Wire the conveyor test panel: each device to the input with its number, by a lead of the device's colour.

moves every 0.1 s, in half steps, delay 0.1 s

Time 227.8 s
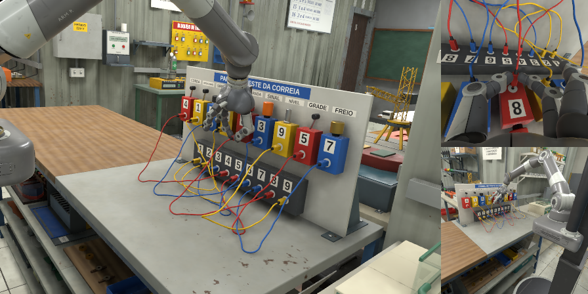C516 R514567522505593538425479563007t500485674i530595676m500516676r470601674e449465430

R507496504
R507492504
R507490504
R510488506
R510490508
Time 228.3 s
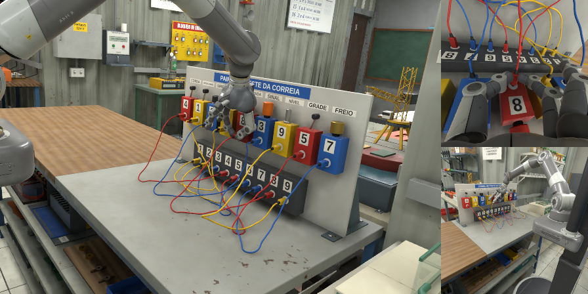C516 R515566523505593537425479563007t500485674i530595676m500516676r470601674e449465431

R513494511
R516496514
R519496518
R516496514
R516498514
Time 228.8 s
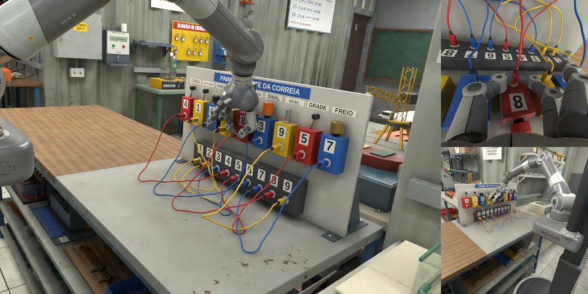C516 R517565524505593537425479563007t500486674i530595676m500516676r470601674e450467433

R513500511502502500500
hold
hold
R509498510
hold
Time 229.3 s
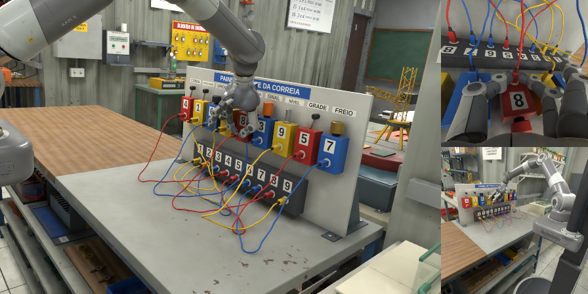C516 R518566524504593537424479561007t500486674i530595676m500516676r470601674e451467432

hold
hold
R506500507
R503500505
hold
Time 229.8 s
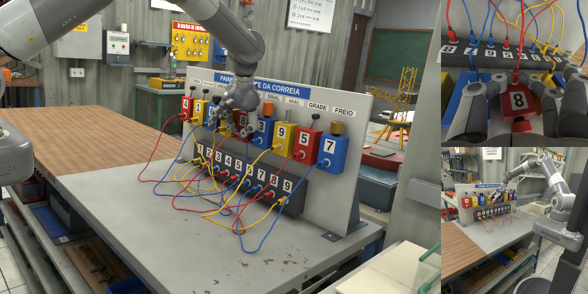C516 R518566524505593538423479561007t500486674i530595676m500516676r470602674e451467432

hold
hold
hold
R505498503
hold
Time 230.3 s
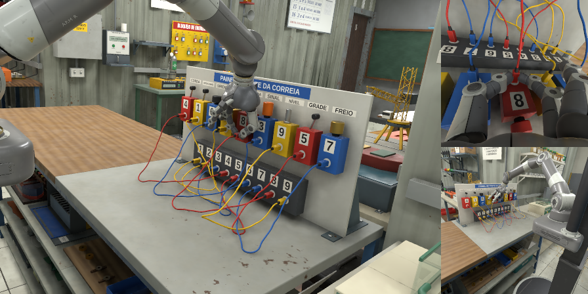C516 R518566525505592538423479561007t500486674i530595676m500516676r470602674e451467432

hold
R502500501t500523488m500464480
R500500498t500509496m500485494r500499500
Rt500499500m500500501r500499500
R502500500t500498500m500501500r500500501
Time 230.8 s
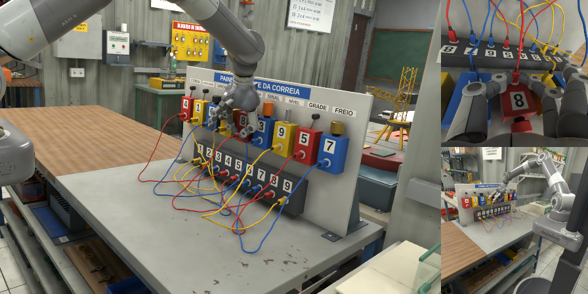C516 R518566524505592538424479561009t500485674i530595676m500517677r470602673e450467431

Rt500497500m500502500
R502498500m500502499r500499500
Rr500495502
R500492498m500500499r500492504
R499474490m500499500r500501498
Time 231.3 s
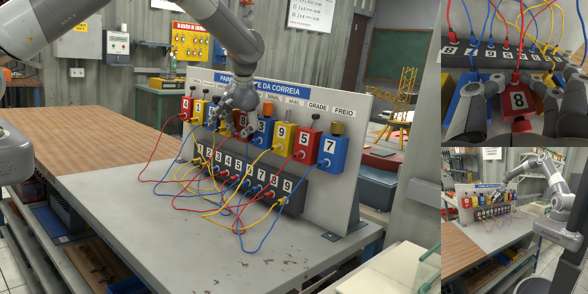C516 R517565524505592538424479561015t500482674i530595676m500520677r470599675e450466431

R499450480t500494500i500505497m500502500r500508495
R489426466t500484501i500516492m500512501r500526482
R476414456498502499500t500476501i500517491m500521501
R459420453495504495500i500519488r500521485
R442434451491506490500i500514490r500510492
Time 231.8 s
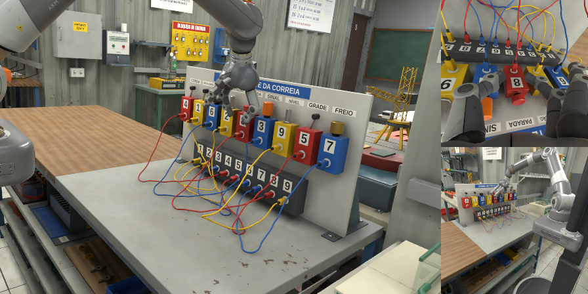C516 R512546514508593536425481564052t500462675i530613666m500537678r470615666e438453424

R426458451490506486500t500494500i500510492
R415478451488506486500i500505495r500506495
R420488454489506488500i500503497
R432490460491504490500i500505496
R444492465492502494500i500505496
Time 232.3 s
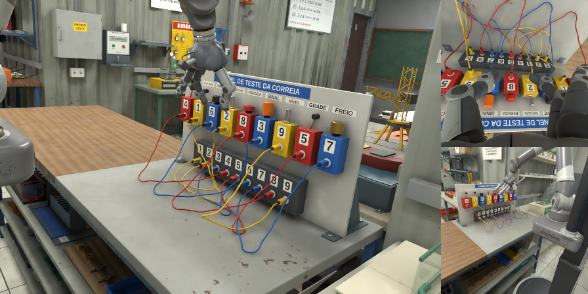C516 R492539501522594527428497569061t500457675i530622660m500541678r470624658e409437421

R456494472495502497500
R476496486498502499500
R493498496
hold
hold
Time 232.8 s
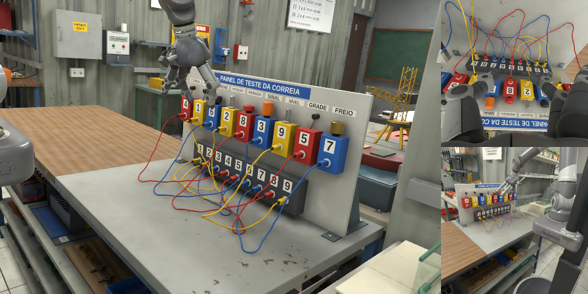C516 R486538498524594525428500570061t500457675i530623658m500541678r470624657e399434422

hold
R500500500
hold
hold
hold
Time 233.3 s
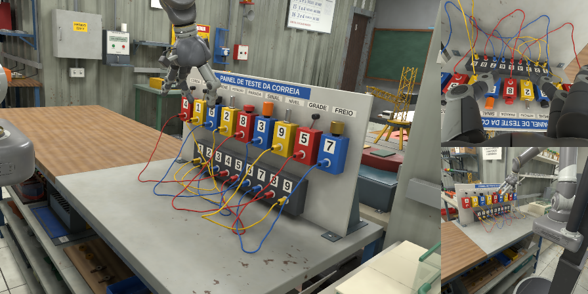C516 R486538498524594525428500570061t500457675i530623658m500541678r470624657e400434422

hold
hold
hold
hold
hold
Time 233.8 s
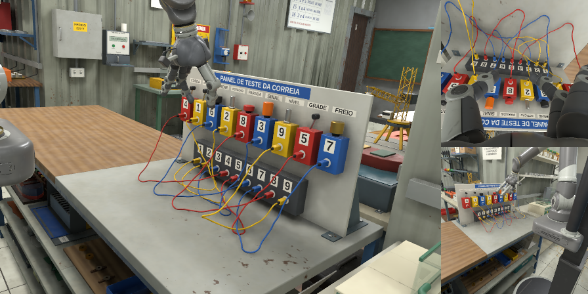C516 R486538498524594525428500570061t500457675i530623658m500541678r470624657e400434422

done
